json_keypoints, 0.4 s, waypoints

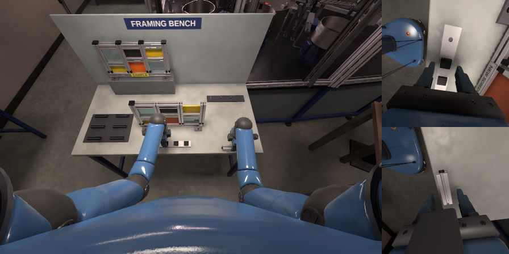R 468 -250 60, 0 0 -100, 100 0 0, 56. L 499 152 53, -1 -1 -100, 100 0 -1, 50. Base. Camera 97 0 909, 50 -1 -86, -1 -100 0
{"right": {"points": [468.6, -249.5, 180.4, 430.0, -249.7, 60.5, 506.4, -249.4, 60.2]}, "left": {"points": [500.5, 152.4, 172.6, 534.0, 151.9, 52.1, 463.6, 151.6, 53.1]}, "base": [0.0, 0.0, 0.000]}

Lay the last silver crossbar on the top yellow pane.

{"right": {"points": [468.4, -250.0, 148.0, 429.6, -250.2, 28.2, 506.0, -249.8, 27.9]}, "left": {"points": [500.8, 152.2, 172.4, 534.3, 151.6, 51.9, 463.9, 151.3, 52.9]}, "base": [-0.2, 0.0, 0.000]}
